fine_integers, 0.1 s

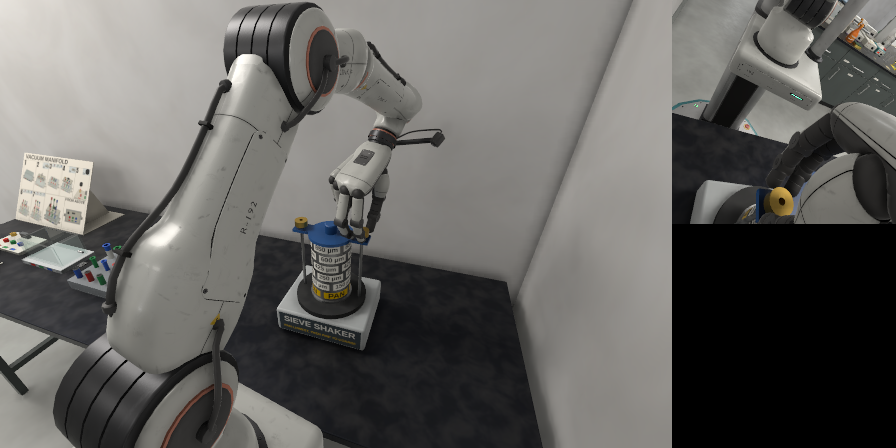R 561 -4 303, 0 0 -100, -96 28 0, 27, tips 22 41 177, 35 88 178, 9 91 178, -14 61 79, -31 60 72. Base. Camera -13 -227 671, 77 39 -50, 45 -89 0
56137,-409,30296,-18875,25107,62,2733,2221,4071,17672,3469,8776,17803,875,9091,17753,-1439,6079,7898,-3126,5956,7183,0,0,0

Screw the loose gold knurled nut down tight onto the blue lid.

56271,-287,30206,-23965,20335,74,3468,2121,3671,17672,3469,9576,17803,875,9591,17753,-1439,5979,8098,-3026,5756,7683,6,2,-3
